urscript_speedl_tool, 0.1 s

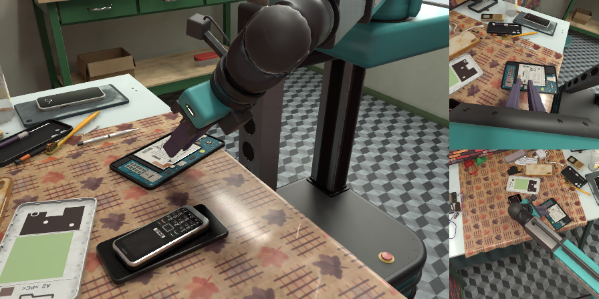R -76 332 575, -50 75 43, 66 1 75, 18. Camera 383, 0 51 86, 100 1 0

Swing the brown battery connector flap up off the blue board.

speedl(in_tool([-0.026, -0.012, 0.057, 0.00, 0.26, -0.06]), a=5)
rq_move(219)
